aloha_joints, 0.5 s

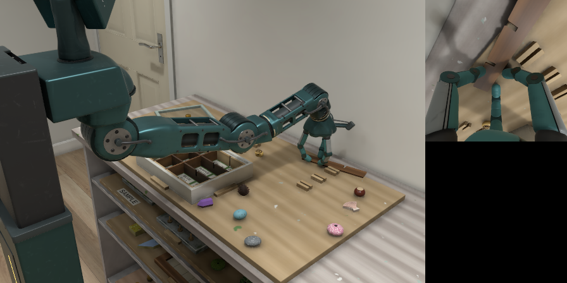R joints 8 70 38 15 -71 157, 736 -67 36, 0 0 -100, -97 -25 0, 34, tips 0 -31 152, 19 11 151, -20 11 151. Torso joints 507. Base. Camera -258 -804 694, 55 71 -45, 79 -62 -1
[0.143, 1.225, 0.664, 0.265, -1.238, 2.747, 0.23, 0.000, -0.031, 0.152, 0.019, 0.011, 0.151, -0.020, 0.011, 0.151, 0.507, 0.000, 0.000, 0.000]

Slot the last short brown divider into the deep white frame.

[0.143, 1.228, 0.663, 0.264, -1.242, 2.748, 0.43, 0.000, -0.040, 0.152, 0.034, 0.020, 0.152, -0.035, 0.020, 0.153, 0.507, 0.000, 0.000, 0.000]
